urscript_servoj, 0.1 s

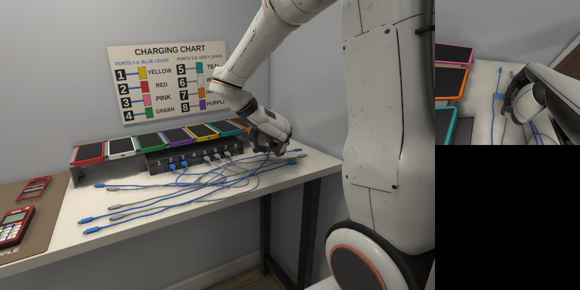R joints 0 6 114 -64 79 119, 552 -154 23, 31 -8 -95, -43 -90 -6, 0, tips 24 55 155, 27 74 156, 9 62 96, -14 59 86, -30 57 77. Torso joints 310. Base. Camera -71 268 343, 87 -34 -36, -39 -92 -7
servoj([0.0072, 0.1114, 1.9935, -1.1146, 1.3731, 2.0756])
rq_move(255)
set_thumb([0.024, 0.055, 0.155])
set_index([0.027, 0.074, 0.156])
set_middle([0.009, 0.062, 0.096])
set_ring([-0.014, 0.059, 0.086])
set_little([-0.030, 0.057, 0.077])
set_torso([0.310])
set_base([0.000, 0.000, 0.0000])

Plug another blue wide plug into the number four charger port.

servoj([0.0260, 0.0103, 2.0662, -1.0322, 1.2468, 2.0274])
set_thumb([0.025, 0.059, 0.153])
set_index([0.028, 0.071, 0.155])
set_middle([0.009, 0.062, 0.097])
set_little([-0.030, 0.057, 0.078])
